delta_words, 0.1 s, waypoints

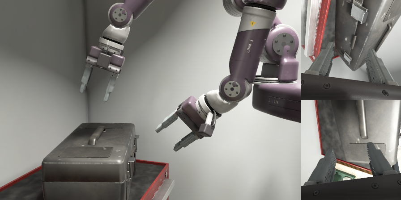R -157 109 815, -34 94 -1, 94 34 -1, 60. L 52 222 760, -66 65 38, -69 -72 3, 60. Camera 433, 0 16 99, 100 0 0

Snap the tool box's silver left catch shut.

R right 3 up 2 near 1 tipaway 0 L right 3 up 2 near 1 tipaway 0
